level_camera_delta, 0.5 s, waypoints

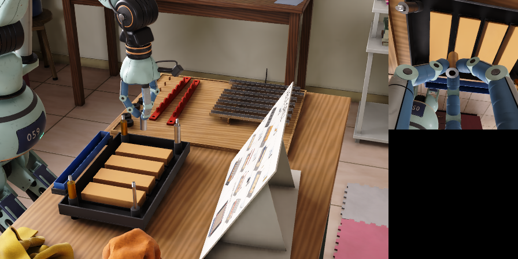R -131 624 1215, 0 100 0, -61 0 -79, 11, tips 0 -15 146, 12 6 146, -10 6 146. Base. Camera 1585, 0 48 87, 100 1 0

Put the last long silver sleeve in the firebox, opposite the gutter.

R497483378499501500489t500513493i486491491m512490491
